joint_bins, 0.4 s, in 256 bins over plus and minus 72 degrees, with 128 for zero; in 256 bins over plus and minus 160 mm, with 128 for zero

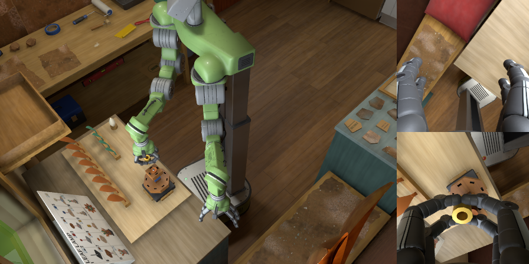R joints -48 -3 77 39 59 -147 -54, 388 143 213, 0 -1 -100, -95 31 0, 0, tips 18 -8 131, 18 5 131, -18 7 131, -18 -6 132. L joints 65 -42 84 73 133 130 -152, 237 535 189, 8 19 -98, 77 -64 -5, 126, tips 18 74 147, 18 -74 147, -18 -74 147, -18 74 147. Torso joints 829. Base. Camera 502 1039 1540, -23 -56 -80, -88 46 -6

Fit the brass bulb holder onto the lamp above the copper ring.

123 140 120 122 125 132 127 0 128 128 128 128 128 128 128 128 128 128 128 128 128 127 128 129 128 128 128 255 128 128 128 128 128 128 128 128 128 128 128 128 127 128 128 128
